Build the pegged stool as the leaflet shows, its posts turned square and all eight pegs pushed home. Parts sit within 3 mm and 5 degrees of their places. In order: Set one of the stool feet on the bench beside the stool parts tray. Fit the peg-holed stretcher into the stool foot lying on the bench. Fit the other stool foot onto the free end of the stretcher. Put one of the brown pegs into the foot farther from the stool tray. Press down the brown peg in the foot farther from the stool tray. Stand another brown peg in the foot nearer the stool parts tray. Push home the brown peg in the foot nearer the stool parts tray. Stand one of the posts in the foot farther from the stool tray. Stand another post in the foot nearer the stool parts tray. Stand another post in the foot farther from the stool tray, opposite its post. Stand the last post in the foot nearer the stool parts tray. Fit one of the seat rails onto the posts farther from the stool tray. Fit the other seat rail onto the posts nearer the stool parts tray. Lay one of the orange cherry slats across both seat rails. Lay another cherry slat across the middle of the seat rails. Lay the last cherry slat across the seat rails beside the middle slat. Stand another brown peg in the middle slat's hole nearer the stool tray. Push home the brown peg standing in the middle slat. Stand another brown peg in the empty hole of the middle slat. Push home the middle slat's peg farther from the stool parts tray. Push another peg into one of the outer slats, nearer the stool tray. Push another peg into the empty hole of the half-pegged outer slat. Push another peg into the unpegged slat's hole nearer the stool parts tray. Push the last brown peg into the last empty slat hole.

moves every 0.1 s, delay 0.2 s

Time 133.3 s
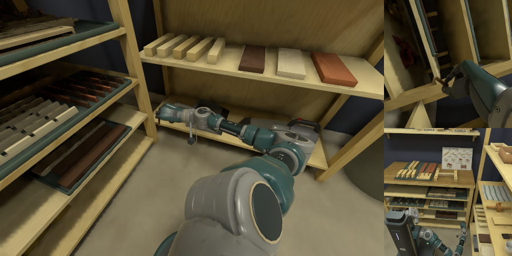C544 R461618392443557560420444478002t515534625i516558626m507544568r490541560l479540555e570592320 E432544

R500471499e501475501
R500473499e501476501
R500477500e500478501
R500479500e499480500
R500478500e499480500
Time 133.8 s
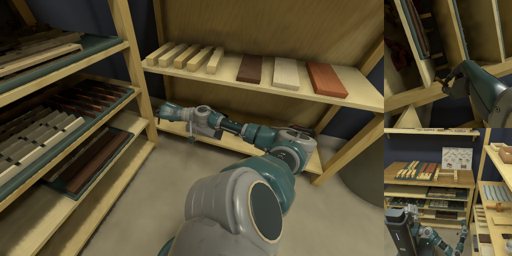C544 R461616392443557560420444478002t515534625i516558626m507544568r490541560l479540555e571590320 E432544

R500478500e499480500
R500479500e499481500
R500479499e499481500
R500480499e499482499
R500478499e499480500
